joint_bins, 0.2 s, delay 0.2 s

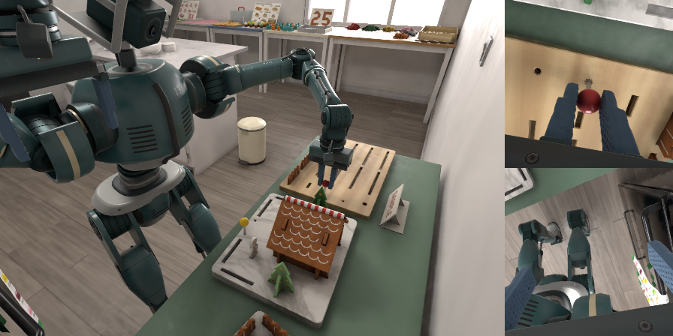R joints 157 55 -106 112 -39 112 -118, 270 -239 393, 0 0 -100, 0 -100 0, 110. L joints 106 63 -115 109 93 -78 -39, 428 307 63, 0 0 -100, -99 -13 0, 22. Torso joints 364. Base. Camera 700 -355 573, -54 64 -55, 77 64 -1

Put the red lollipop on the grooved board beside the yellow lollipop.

128 128 128 128 128 128 128 255 132 129 131 129 132 122 127 36 128 128 128 128
